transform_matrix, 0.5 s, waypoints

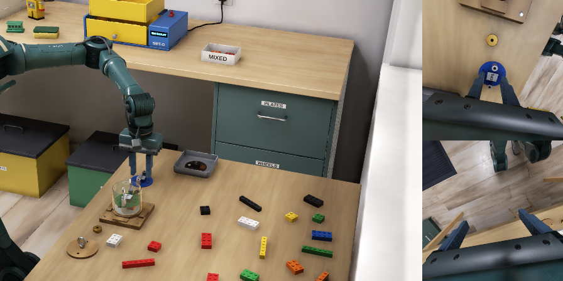R 341 -239 165, 0 0 -100, 0 100 0, 110. L 477 320 33, 0 1 -100, -98 -18 0, 35. Base. Camera 1274 -1007 946, -36 81 -46, 90 43 5
right matrix: -1.000 0.000 0.001 0.341 0.000 1.000 0.000 -0.239 -0.001 0.000 -1.000 0.165; gripper: 0.110
left matrix: 0.181 -0.984 0.002 0.477 -0.984 -0.181 0.006 0.320 -0.006 -0.003 -1.000 0.033; gripper: 0.035
base: 0.000 0.000 0.000

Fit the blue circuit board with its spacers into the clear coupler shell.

left matrix: 0.173 -0.985 0.000 0.479 -0.985 -0.173 0.008 0.321 -0.008 -0.001 -1.000 0.015
